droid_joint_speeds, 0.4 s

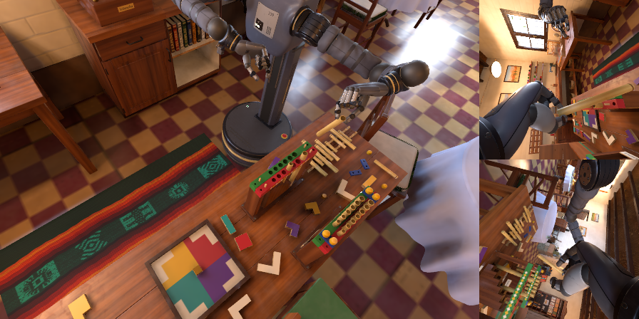R joints 98 5 -88 85 -33 37 54, 427 262 1123, 31 84 -44, -93 35 2, 14, tips 15 27 124, 15 67 125, 6 43 74, -10 40 66, -21 39 60. L joints 134 106 -93 91 119 -79 -87, 409 581 1164, 71 15 -69, -39 90 -20, 5, tips 15 -32 124, 16 -60 125, 6 -45 62, -10 -43 56, -22 -42 51. Torso joints 650. Base. Camera 1035 707 1730, -42 -34 -84, -72 69 8

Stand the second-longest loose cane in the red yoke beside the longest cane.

[0.00, 0.00, 0.00, 0.00, 0.00, 0.00, 0.00, 0.86, 0.000, 0.000, 0.000, 0.000, 0.000, 0.000, 0.000, 0.000, 0.000, 0.000, 0.000, 0.000, 0.000, 0.000, 0.000, -0.04, -0.47, -0.12, -0.34, 0.25, 0.24, -0.70, 1.00, 0.000, 0.000, 0.000, 0.000, 0.000, 0.000, 0.000, 0.000, 0.000, 0.000, 0.000, 0.000, 0.000, 0.000, 0.000, 0.000, 0.000, 0.000, 0.000]
